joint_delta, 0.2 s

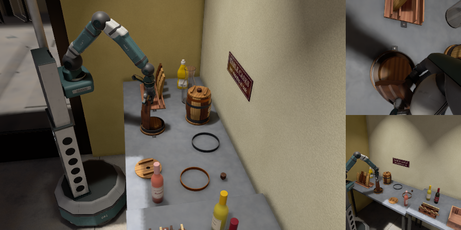R joints 45 34 107 35 -74, 367 -348 190, -49 -33 -81, 72 36 -59, 10, tips 17 27 107, 18 59 107, 6 46 63. Torso joints 781. Base. Camera -247 -1673 1169, 42 70 -58, 86 -51 1

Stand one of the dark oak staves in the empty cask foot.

R504510499490506490t499503497i501495498m500499500 B500500500
